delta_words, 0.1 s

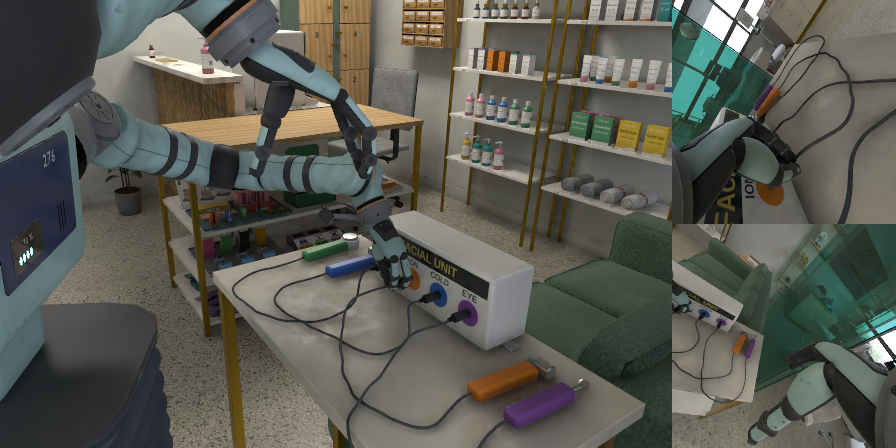R -24 134 477, 0 100 0, 100 0 8, 81, tips 13 -10 103, 18 89 104, 3 90 105. L 101 450 827, 12 99 7, -53 0 85, 4, tips 14 -30 104, 18 -44 104, 3 -50 105. Camera 503, 0 38 93, 100 0 0

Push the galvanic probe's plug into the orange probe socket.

R right 0 tipaway 0 L right 3 down 1 away 1 close 4t500482492i499510496m500508497
